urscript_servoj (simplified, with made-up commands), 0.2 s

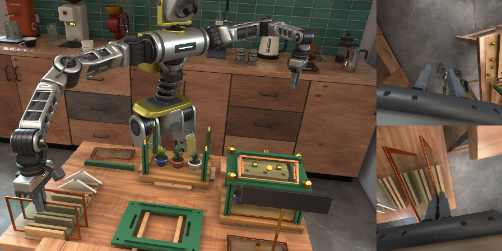R joints 88 80 -119 43 -67 69 -81, 311 -708 117, 1 -1 -100, 64 -77 1, 4. L joints 120 71 -116 99 -81 91 37, 419 391 281, 0 0 -100, 20 -98 0, 36. Torso joints 479. Base. Camera 1067 -878 735, -64 62 -46, 67 74 5
right: servoj([1.5382, 1.4002, -2.0780, 0.7507, -1.1621, 1.1980, -1.4184])
right: rq_move(246)
left: servoj([2.0898, 1.2457, -2.0217, 1.7308, -1.4064, 1.5915, 0.6464])
left: rq_move(171)
set_torso([0.479])
set_base([0.000, 0.000, 0.0000])

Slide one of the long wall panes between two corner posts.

right: servoj([1.5819, 1.4217, -2.0675, 0.7798, -1.2107, 1.2306, -1.3974])
right: rq_move(255)
left: servoj([2.0903, 1.2489, -2.0218, 1.7316, -1.4070, 1.5915, 0.6444])
